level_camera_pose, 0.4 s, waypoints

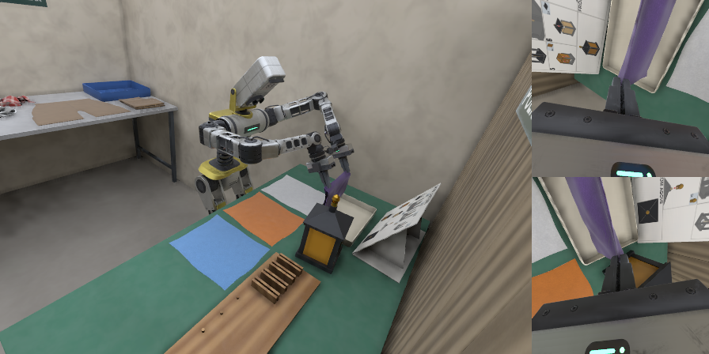R 342 568 970, 45 82 -35, 65 -57 -51, 2. L 471 567 1134, 45 82 -35, -64 57 51, 3. Base. Camera 1596, 6 50 86, 99 -13 0
R585642492545582465565443449002 L618642533545582465436557551003 B500500500

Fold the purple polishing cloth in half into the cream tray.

R600644483557569456554428457000 L633644524557569455446573543004 B499500500
